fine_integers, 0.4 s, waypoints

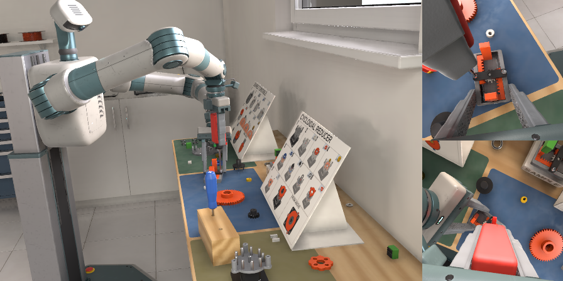R 575 -2 145, 0 0 -100, 48 -88 0, 42. L 548 36 18, -2 -47 -88, -100 4 0, 63. Base. Camera 716 -1596 606, -10 96 -28, 99 9 -6
57523,-220,14550,30381,7827,22,4182,54831,3603,1797,19105,-19804,4775,6349,0,0,0

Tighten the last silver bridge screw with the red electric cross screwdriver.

57494,-333,14053,30387,7822,42,1983,54831,3614,1824,19081,-19816,4811,5470,-3,1,3
